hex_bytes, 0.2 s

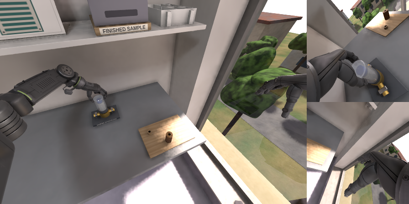R 360 249 259, 0 100 0, -6 0 100, 81, tips 13 -10 103, 18 89 104, 3 90 105, -11 90 102, -24 88 86. L -308 448 489, 0 100 0, -92 0 -40, 50, tips 13 -8 105, 20 -71 105, 5 -70 105, -8 -34 49, -18 -33 45. Base. Camera 1413, 0 69 72, 100 0 0

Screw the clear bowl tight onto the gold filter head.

8008008008008008000008008008008008008008008008008008008008008008008028057FE7E77DD5104597FF8618017FF7C18008007B6801800800800800800800800800800
